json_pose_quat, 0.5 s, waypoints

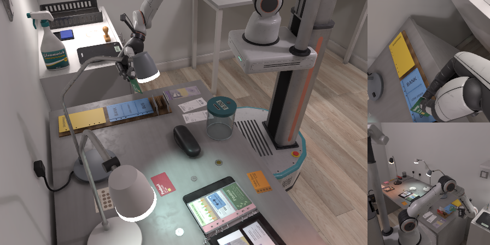R 674 122 101, -13 95 -27, 71 -10 -70, 0, tips 22 60 176, 23 77 177, 10 63 90, -14 61 80, -31 59 72. Base. Camera 618 1254 809, -11 -74 -66, -99 16 -1
{"arm": {"position": [0.674, 0.122, 0.101], "rotation": [0.575, -0.719, -0.344, -0.184], "gripper": 0.000, "thumb": [0.022, 0.060, 0.176], "index": [0.023, 0.077, 0.177], "middle": [0.010, 0.063, 0.090], "ring": [-0.014, 0.061, 0.080], "little": [-0.031, 0.059, 0.072]}, "base": [0.000, 0.000, 0.000]}

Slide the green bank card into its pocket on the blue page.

{"arm": {"position": [0.745, 0.124, 0.075], "rotation": [0.573, -0.810, -0.106, -0.062], "thumb": [0.022, 0.067, 0.173], "index": [0.024, 0.070, 0.175], "ring": [-0.014, 0.060, 0.080], "little": [-0.030, 0.059, 0.073]}}
